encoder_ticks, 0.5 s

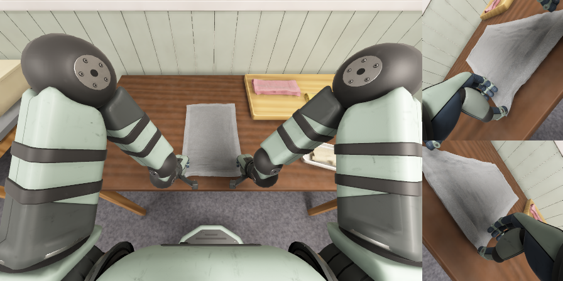R joints 127 6 29 140 33 43 12, 385 -119 41, -1 0 -100, 99 15 -1, 32, tips 13 17 104, 18 61 105, 3 62 105, -10 61 102. L joints 131 -4 27 140 29 41 20, 381 105 43, -2 -1 -100, -99 13 2, 32, tips 13 -17 104, 18 -62 105, 3 -61 105, -10 -62 102. Torso joints 701. Base. Head 0 55. Camera 126 0 623, 57 0 -82, 0 -100 0
3494,2120,2375,3636,2425,2535,2183,32,13,17,104,18,61,105,3,62,105,-10,61,102,3536,1999,2352,3636,2376,2513,2281,32,13,-17,104,18,-62,105,3,-61,105,-10,-62,102,701,0,0,2048,2049,2675

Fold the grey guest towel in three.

3499,2121,2376,3637,2425,2531,2183,32,13,16,105,18,61,105,4,62,105,-11,61,103,3541,2001,2353,3634,2375,2507,2278,32,13,-17,104,18,-62,105,3,-62,105,-11,-62,103,701,0,0,2048,2048,2675
